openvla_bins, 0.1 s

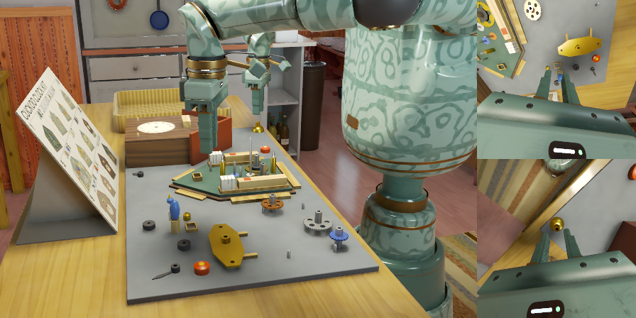R 57 -147 1462, 0 93 37, -31 35 -89, 29. L -52 -27 882, 0 93 37, -21 36 -91, 22. Base. Camera 475, -1 -93 -36

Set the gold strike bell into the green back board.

128 128 128 128 128 128 67 124 132 118 127 125 126 50 128 128 128
